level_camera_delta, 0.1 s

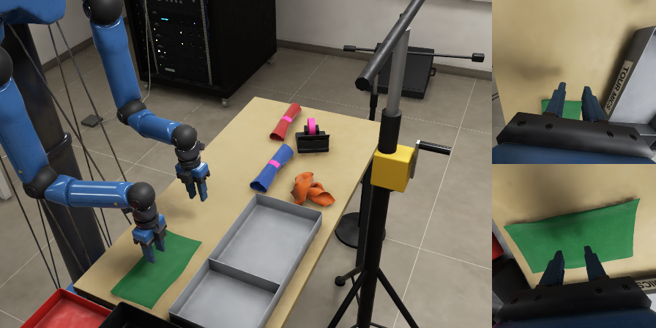R -333 1097 1034, 0 100 0, 46 0 89, 39. L -217 1058 1242, 7 100 -4, 88 -8 -46, 32. Base. Camera 1165, -4 60 80, 100 6 0

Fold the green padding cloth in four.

R500517502500498500501 L500500500 B500500500
